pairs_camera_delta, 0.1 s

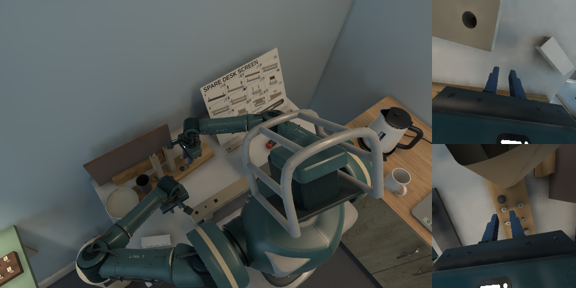R -119 64 1281, -14 59 79, -58 -70 42, 24. L -157 248 1174, 0 51 86, -81 50 -30, 23. Base. Camera 1220, 0 -51 -86

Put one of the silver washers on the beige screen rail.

R: position x=-1 y=+6 z=+8 | L: position x=+0 y=+0 z=+0 | base forward=+0 left=+0 turn_left=+0.0
